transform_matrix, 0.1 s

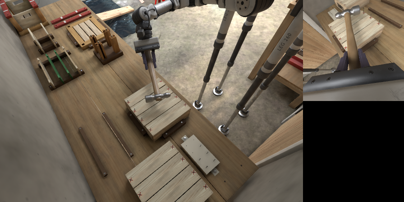R 638 -148 117, 32 68 -66, 90 -43 -1, 29. Base. Camera 932 329 686, -27 -47 -84, -81 59 -7
matrix: 0.293 0.901 0.320 0.638 0.587 -0.434 0.683 -0.148 0.754 -0.012 -0.656 0.117; gripper: 0.029
base: 0.000 0.000 0.000

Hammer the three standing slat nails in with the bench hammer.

matrix: 0.362 0.884 0.298 0.638 0.494 -0.452 0.742 -0.148 0.790 -0.121 -0.600 0.146; gripper: 0.000
